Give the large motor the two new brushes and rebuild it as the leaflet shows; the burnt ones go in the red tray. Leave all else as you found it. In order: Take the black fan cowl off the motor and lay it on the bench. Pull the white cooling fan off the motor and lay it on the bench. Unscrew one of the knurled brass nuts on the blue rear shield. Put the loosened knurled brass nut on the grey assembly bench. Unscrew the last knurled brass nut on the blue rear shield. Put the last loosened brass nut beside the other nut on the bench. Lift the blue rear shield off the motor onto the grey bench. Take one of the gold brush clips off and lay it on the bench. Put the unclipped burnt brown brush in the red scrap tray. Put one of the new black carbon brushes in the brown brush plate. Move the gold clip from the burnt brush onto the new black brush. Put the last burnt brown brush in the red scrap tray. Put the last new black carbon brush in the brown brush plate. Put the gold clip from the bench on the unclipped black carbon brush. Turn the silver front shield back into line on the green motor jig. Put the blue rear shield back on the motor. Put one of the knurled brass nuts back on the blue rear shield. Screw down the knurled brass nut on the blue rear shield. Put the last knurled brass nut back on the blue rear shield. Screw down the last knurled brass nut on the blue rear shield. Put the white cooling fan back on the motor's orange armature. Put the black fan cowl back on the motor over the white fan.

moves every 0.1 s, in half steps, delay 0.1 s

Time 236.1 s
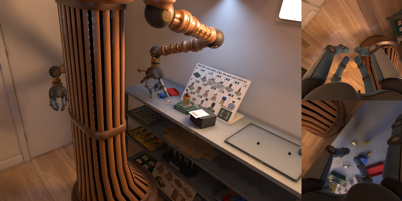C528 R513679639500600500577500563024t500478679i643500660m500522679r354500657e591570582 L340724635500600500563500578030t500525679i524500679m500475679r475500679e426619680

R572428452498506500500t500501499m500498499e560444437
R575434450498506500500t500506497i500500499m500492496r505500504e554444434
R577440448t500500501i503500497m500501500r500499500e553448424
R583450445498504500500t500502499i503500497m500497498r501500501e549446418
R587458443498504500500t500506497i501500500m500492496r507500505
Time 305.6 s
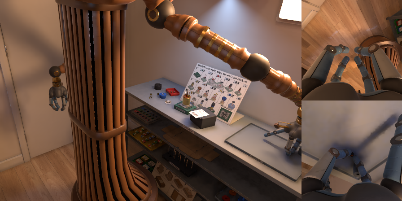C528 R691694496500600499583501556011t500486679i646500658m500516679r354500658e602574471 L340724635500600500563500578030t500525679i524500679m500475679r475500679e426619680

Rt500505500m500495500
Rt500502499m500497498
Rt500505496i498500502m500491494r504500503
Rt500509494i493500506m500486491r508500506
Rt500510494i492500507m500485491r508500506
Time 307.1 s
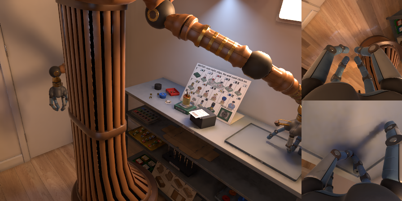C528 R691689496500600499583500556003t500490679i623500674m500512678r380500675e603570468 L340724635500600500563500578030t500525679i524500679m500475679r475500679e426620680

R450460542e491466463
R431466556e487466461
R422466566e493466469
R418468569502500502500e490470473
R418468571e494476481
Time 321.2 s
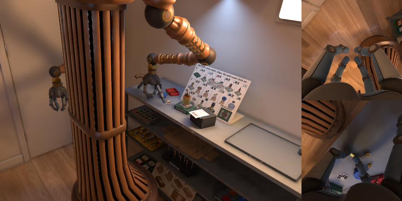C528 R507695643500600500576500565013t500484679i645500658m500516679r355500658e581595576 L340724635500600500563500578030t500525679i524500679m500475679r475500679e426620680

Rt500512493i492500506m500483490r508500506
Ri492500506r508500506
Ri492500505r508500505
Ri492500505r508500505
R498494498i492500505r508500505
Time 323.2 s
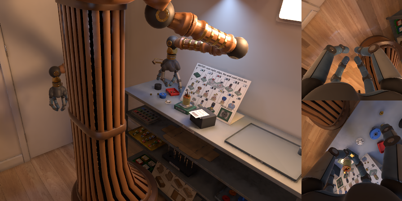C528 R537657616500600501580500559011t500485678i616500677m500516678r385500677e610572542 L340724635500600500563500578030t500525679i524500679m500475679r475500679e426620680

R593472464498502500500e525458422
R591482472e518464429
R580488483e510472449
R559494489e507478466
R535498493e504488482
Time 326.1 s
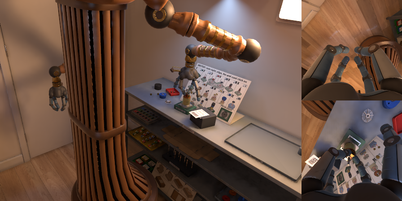C528 R565667608500600500582500557011t500485678i616500677m500516678r385500677e614570520 L340724635500600500563500578030t500525679i524500679m500475679r475500679e426619680

hold
R496500496
R496500496
R496502496
hold
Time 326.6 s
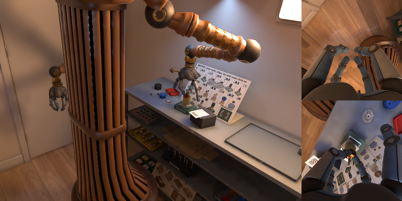C528 R565668608500600500582500557011t500486678i616500677m500516679r385500677e614571520 L340724635500600500563500578030t500525679i524500679m500475679r475500679e426619680

R500502498
R502502498
R500504498
hold
R500502498t500511493m500481488
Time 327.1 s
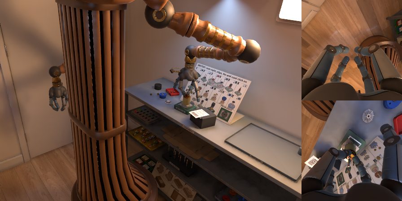C528 R565669608500600500582500557011t500486678i616500677m500516679r385500677e613571520 L340724635500600500563500578030t500525679i524500679m500475679r475500679e426619680

hold
hold
R500498498
R500496498t500509495m500486492
R500496496t500503499m500495498
Rt500499500m500501500
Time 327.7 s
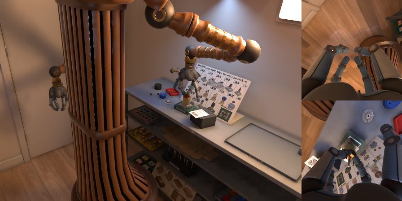C528 R565668608500600500582500557011t500485678i616500677m500516678r385500677e613571520 L340724635500600500563500578030t500525679i524500679m500475679r475500679e426619680

Rm500501500
Rt500499499m500501499
Rt500498499m500502499
Rt500496500m500504500
Rm500504500
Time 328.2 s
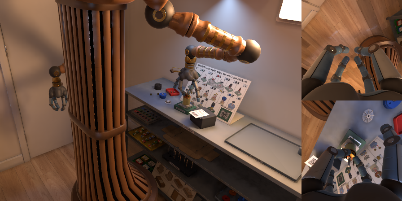C528 R565668608500600500582500557017t500482678i616500677m500519678r385500677e613571520 L340724635500600500563500578030t500525679i524500679m500475679r475500679e426619680

Rt500497500i511500494r489500494
Rt500498500i517500491r483500491
Ri519500489m500501501r483500490
Rt500499501i516500489r485500490
Ri512500491r487500491
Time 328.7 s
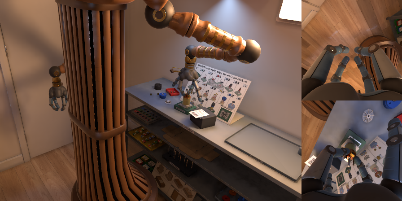C528 R565668608500600500582500557025t500478678i634500667m500522679r368500668e613571520 L340724635500600500563500578030t500525679i524500679m500475679r475500679e426619680

Ri509500492r490500493
Rr494500495
R498496498i503500497
R498488498r498500498
R500480498i505500496r496500496
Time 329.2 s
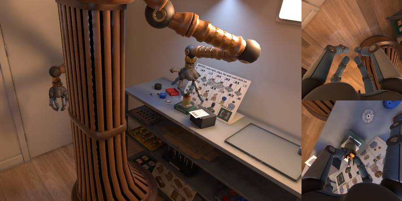C528 R565668608500600500582500557026t500477679i641500662m500523679r357500661e613571520 L340724635500600500563500578030t500525679i524500679m500475679r475500679e426619680

R500474498i505500496
R500470498e506480504
R500456498i501500499e510470503
R498444498i501500499
R498446498
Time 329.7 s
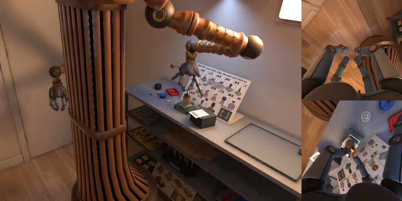C528 R565658608500600500582500557026t500477679i645500659m500523679r357500660e615566520 L340724635500600500563500578030t500525679i524500679m500475679r475500679e426619680

R500458498
R500478498
R500494496
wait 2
Rt500499500m500501500r497500497
Rt500487504i497500502m500513504r502500501
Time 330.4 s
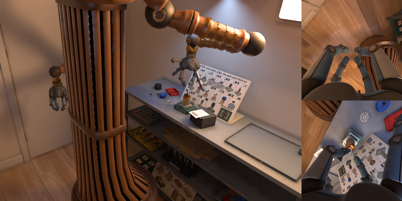C528 R565651608500600500582500557026t500477679i644500659m500523679r357500660e616562519 L340724635500600500563500578030t500525679i524500679m500475679r475500679e426620680

Rt500460508i486500510m500541508r513500509
Rt500438505i479500514m500566504r519500512
Rt500440499i475500513m500568497r523500512
Rt500455492m500549492r515500506
Rt500475493i490500502m500525493r510500502
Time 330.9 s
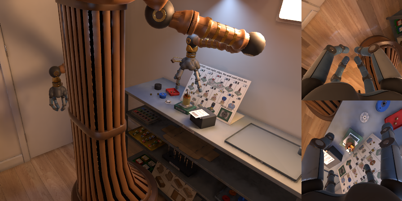C528 R565651608500600500582500557167t500408685i615500679m500594684r384500678e616562519 L340724635500600500563500578030t500525679i524500679m500475679r475500679e426620680

Rt500488496
hold
hold
R500500496500494500500t500507500i497500500m500498500r503500500
R503500494500490500500t500512500i492500500m500492500r508500500
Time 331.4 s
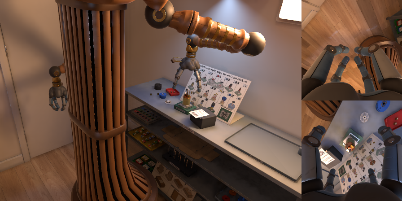C528 R565651608500600500582500558196t500390679i609500679m500609679r391500679e616562519 L340724635500600500563500578030t500525679i524500679m500475679r475500679e426620680

R505500492500484500500t500511500i488500500m500489500r512500500
R505500490500478500500t500508500i489500500m500490500r511500500
R505502490500476500500t500505500i489500500m500490500r511500500
R507502491500478500500t500504500i489500500m500490500r511500500e504482498
R505500492500484500500t500505500i489500500m500490500r511500500
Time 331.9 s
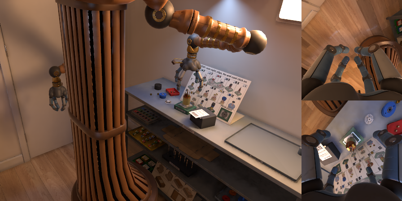C528 R566652606500600500570500572168t500406680i592500679m500594679r408500679e617560518 L340724635500600500563500578030t500525679i524500679m500475679r475500679e426620680

R503498494500488500500t500506500i489500500m500490500r511500500
Rt500507500i489500500m500490500r511500500
R500500496t500508500i489500500m500490500r511500500
Rt500508500i488500500m500489500r512500500
Rt500509500i488500500m500489500r512500500
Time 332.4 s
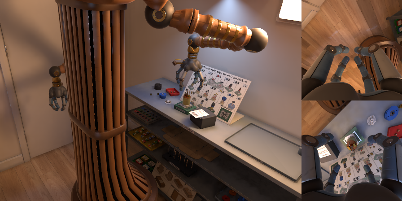C528 R567652606500600500564500577142t500416680i575500679m500578679r425500679e617557518 L340724635500600500563500578030t500525679i524500679m500475679r475500679e426619680

Rt500509500i488500500m500489500r512500500
Rt500509500i488500500m500488500r512500500
Rt500508500i488500500m500488500r512500500
Rt500511500i488500500m500488500r512500500
Rt500512500i487500500m500487500r513500500
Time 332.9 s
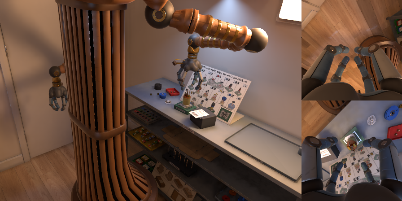C528 R567652606500600500564500577110t500431680i557500679m500560679r443500679e617558518 L340724635500600500563500578030t500525679i524500679m500475679r475500679e426619680

Rt500512500i494500500m500487500r506500500
Rt500513499i495500499m500494499r505500499
Rt500513499m500495499
Rt500504498i492500498m500493498r508500498
Rt500501500i499500500m500498500r501500500
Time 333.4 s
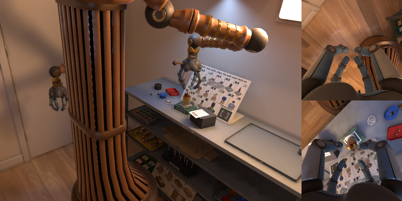C528 R567652606500600500564500577076t500451679i546500678m500547679r454500678e617558518 L340724635500600500563500578030t500525679i524500679m500475679r475500679e426619680

Rt500501500m500499500
Rt500507499i495500498m500494498r505500498
Rt500501501i501500501m500502501r499500501
Rt500501500i499500500m500499500r501500500
Rt500500501i504500502m500504502r496500502
Rm500502501r498500501
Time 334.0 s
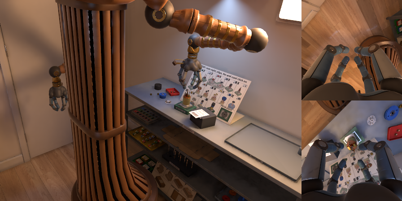C528 R567652606500600500564500577071t500454679i544500679m500544679r456500679e617558518 L340724635500600500563500578030t500525679i524500679m500475679r475500679e426619680

Rm500502500
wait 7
R498516498500494500500
R498538498500486500500
R500558498500478500500
R500570498502472500500e495520510
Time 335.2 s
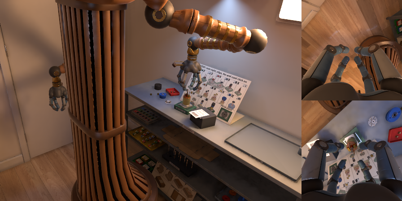C528 R567656606500600499560501580072t500454679i546500679m500545679r455500679e617559519 L340724635500600500563500578030t500525679i524500679m500475679r475500679e426619680

R500564498502470500500e495516514
R500548498500470500500
R498540498500470500500
R498538496502472500500
R500536498502474500500
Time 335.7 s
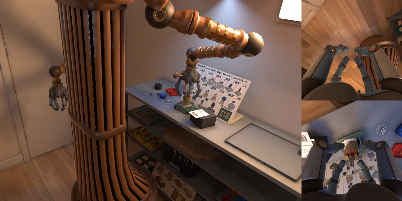C528 R567672606500600499535501594072t500454679i546500679m500545679r455500679e616564522 L340724635500600500563500578030t500525679i524500679m500475679r475500679e426619680

R500534498500476500500
R500528498500482500500
R498522496500490500500t500503500i496500500m500498501r503500500e497506510
R498522498t500502499i496500499m500498500r503500499e497508508
R500522498t500507498i490500497m500491497r510500497e498510504
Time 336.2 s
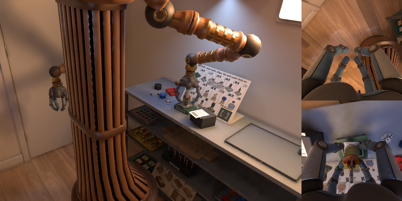C528 R567681606500600499517501599071t500455679i545500679m500545679r455500679e615566525 L340724635500600500563500578030t500525679i524500679m500475679r475500679e426619680

Rt500501500i498500500m500498500r502500500
Rt500504499i493500498m500493498r506500498
Rt500499501i503500501m500502501r497500501
R498500498m500502501r497500501
Rt500498501
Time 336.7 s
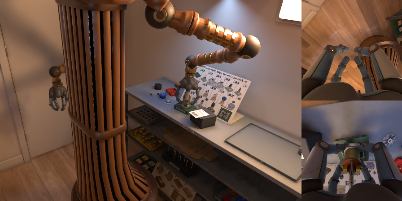C528 R567684606500600499517501599059t500460678i537500677m500538677r462500677e614567526 L340724635500600500563500578030t500525679i524500679m500475679r475500679e426620680

R500500498
R500500498t500501500i498500500m500498500r501500500
R500504498t500506498i492500497m500492497r508500497
R500506498t500502499i498500499m500497499r502500499
R500504498t500506498i493500497m500492497r508500497
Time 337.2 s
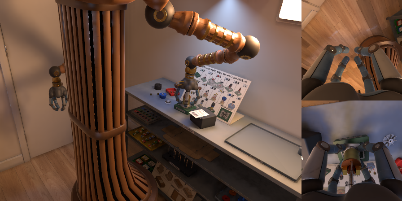C528 R567685606500600499517501599056t500462678i537500677m500537677r463500677e614568526 L340724635500600500563500578030t500525679i524500679m500475679r475500679e426620680

Rt500499501i501500501m500501501r499500501
Rt500503499i495500499m500495499r504500499
Rt500497501i504500502m500504502r496500502
Rt500496501i505499502m500505502r496500502
R500502496t500496502i505499503m500506502r495500503
Rt500503501i502500501m500502501r498500501
Rt500505500
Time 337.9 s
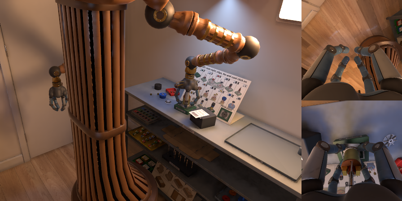C528 R567685606500600499517501599059t500459679i539500679m500538678r461500679e614568526 L340724635500600500563500578030t500525679i524500679m500475679r475500679e426620680

Rt500506500i501500500
Rt500506500
Rt500503499i496500499m500496499r504500499
Rt500507496i489500496m500489496r512500496
Rt500511494i483500493m500483493r518500493
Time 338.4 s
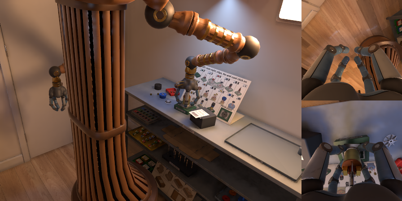C528 R567685605500600499517501599054t500465679i538500678m500538678r462500678e614568526 L340724635500600500563500578030t500525679i524500679m500475679r475500679e426620680

Ri485500494
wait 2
R500502500502502500500
R498502502502508500500
R498502502500512500500
R498502502500518500500
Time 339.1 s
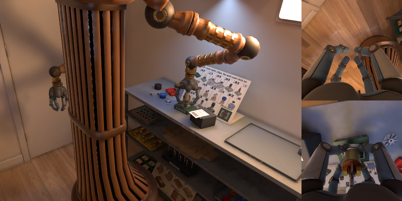C528 R567685606500600500520500598050t500466678i535499677m500536677r465500677e614569525 L340724635500600500563500578030t500525679i524500679m500475679r475500679e426620680

R498502502500524500500
R500502500500528500500r513498495
R500502498502534500500
R498502498502538500500t500507498i491503497m498490497r509497497e493520487
R500506498500538498500t500501500i500503501m498500501r501497500
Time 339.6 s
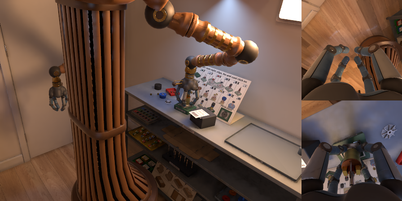C528 R566684606500600500542500591045t500468677i532499676m501533676r467501677e613573522 L340724635500600500563500578030t500525679i524500679m500475679r475500679e426620680

R500508498500538500500
R500510496500538500500t500502499i500504501m498498500r501496500
R500510496500538500500t500503499
R500508496500538500500
R500508498500540500500r502498500
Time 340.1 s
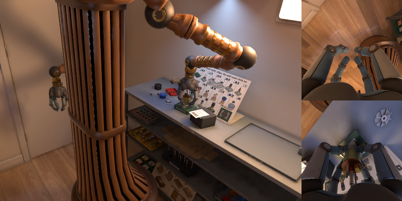C528 R566684606500600500570500571047t500468677i533499677m501534677r467500677e610579518 L340724635500600500563500578030t500525679i524500679m500475679r475500679e426619680

R500508498500540500500i497502499m497497499e487528489
R500508496500538500500
R500508496500538500500
R500508496500536498500
R500508498500534498500
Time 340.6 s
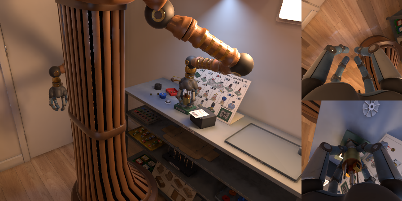C528 R566684606499600500591501542047t500468677i534499677m501535677r467499677e607586514 L340724635500600500563500578030t500525679i524500679m500475679r475500679e426620680

R500506496500532500500
R500508496500528500500e489518493
R500508496500524500500
R500506496500518500500
R500506498500512500500
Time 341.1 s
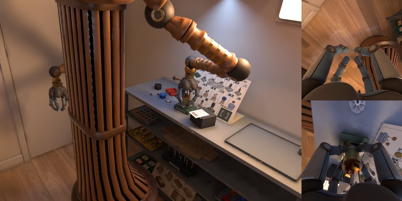C528 R566684606499600500599501517047t500468677i533499677m501535677r466499677e604591512 L340724635500600500563500578030t500525679i524500679m500475679r475500679e426619680

R500508498500508500500t500502500m496496499r504498499
hold
hold
R500504496t500501499i499501499m499498499r502499499
R500500496500500500500t500500499i500499500m501500500r499500500
R500496496500494500500t500499500i501500500m501501500
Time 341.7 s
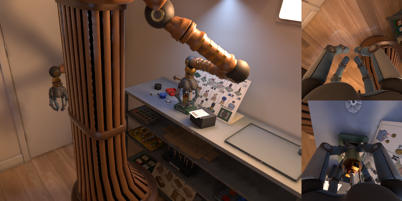C528 R566684606499600500599501512048t500468678i534499677m500535677r466499677e603593511 L340724635500600500563500578030t500525679i524500679m500475679r475500679e426619680

R500492498500488498500t500498500i501500500m500502500r498500500
R500486498500478498500t500498500i502500500m500503500r497500500
R498480498500470500500t500497500i503500500m500503500r497500500
R498476498500466500500t500491501i509501501m500509501r491500501e521462516
R500476498500464500500t500491501m500507501e521460516
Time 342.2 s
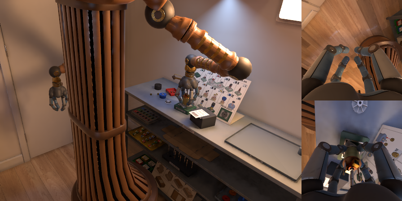C528 R566682606500600500596500528054t500465678i536499677m500538677r463499677e606589512 L340724635500600500563500578030t500525679i524500679m500475679r475500679e426619680

R502476498500464500500t500493501i507501501r493501501e519464514
R500478498500464502500m500502501e517466513
R498478498500464502500t500498500
R500476498500464500500
R500476498500464500500m500501500
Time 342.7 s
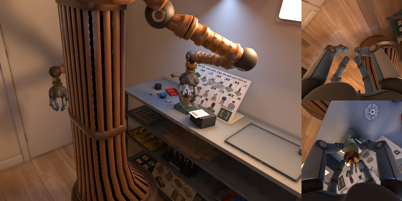C528 R566675606500600500581500559071t500455679i545500678m500545679r455500679e611579516 L340724635500600500563500578030t500525679i524500679m500475679r475500679e426620680

R500478498500464500500
R498478498500464500500e513464515
R498478498500466500500e513462515
R500476498500466500500
R500476498500468502500t500502500i498500500m500497500r502500500
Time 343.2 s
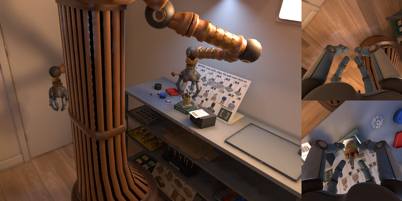C528 R566669606500600500556500583072t500454679i545500678m500546679r455500679e614569519 L340724635500600500563500578030t500525679i524500679m500475679r475500679e426620680

R500478498500476502500i497500500m500496499r503500500
R498484498500484500500t500506498i491500498m500490497r509500497
R500490498t500501500i499500500m500498500r501500500
Rt500505499i494500498m500493498r506500498
Rt500499501i503500501m500504501r497500501
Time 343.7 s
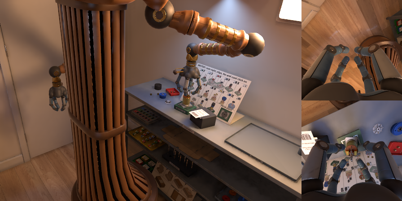C528 R566664607500600500538500592061t500459678i539500678m500539677r460500677e616563520 L340724635500600500563500578030t500525679i524500679m500475679r475500679e426620680

Rr497500501
hold
Ri502500501
hold
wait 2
R498500496500494500500t500502500i498500500m500499500r501500500
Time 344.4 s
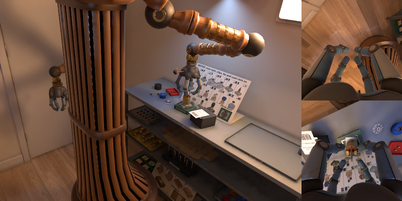C528 R566664607500600500539500592066t500458679i543500679m500543678r458500678e616563520 L340724635500600500563500578030t500525679i524500679m500475679r475500679e426620680

R498500496500490500500t500507500i492500500m500493500r507500500
R500498496500492500500t500511500i488500500m500489500r511500500
R500498498t500511500i488500499m500489500r511500500
Rt500511500i487500499m500489500r511500500
Rt500511500i488500500m500489500r512500500
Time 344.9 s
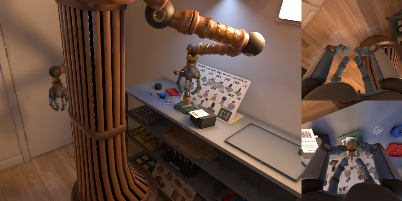C528 R566664606500600500534500594046t500468679i532500679m500534679r467500679e616562520 L340724635500600500563500578030t500525679i524500679m500475679r475500679e426620680

Rt500512500i489500500m500488500r512500500
Rt500505500i495500500m500488500r511500500
Rt500505500i494500500m500495500r506500500
Rt500501499i499500499r501500499
Rt500505498i494500497m500496497r505500497
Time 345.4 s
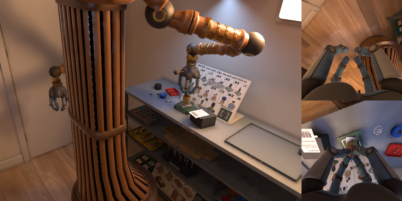C528 R566664606500600500534500594017t500482679i519500679m500518679r482500679e616563521 L340724635500600500563500578030t500525679i524500679m500475679r475500679e426620680

Rt500501500i498500500m500498500r502500500
Rt500501500i497500499m500497499r503500499
Rt500503498i494500497m500494497r506500497
Rt500507496i489500494m500489494r511500494
hold
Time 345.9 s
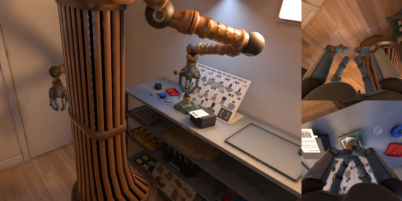C528 R566664606500600500534500594009t500485677i514500677m500514677r486500677e616563521 L340724635500600500563500578030t500525679i524500679m500475679r475500679e426620680

Ri493500496r507500496
hold
hold
R500498496500504500500
R500498496500508500500m500494497
R498498498500512500500
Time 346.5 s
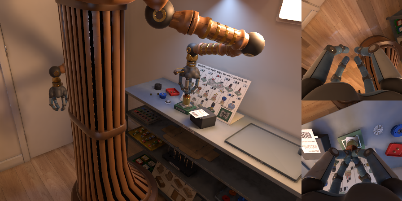C528 R567665606500600500536500593004t500488676i512500676m500511676r488500676e616563520 L340724635500600500563500578030t500525679i524500679m500475679r475500679e426620680

R498498498500518500500
R500498498500522500500e498508496
R500498498500524500500
R500498498500528500500
R500498498500532500500
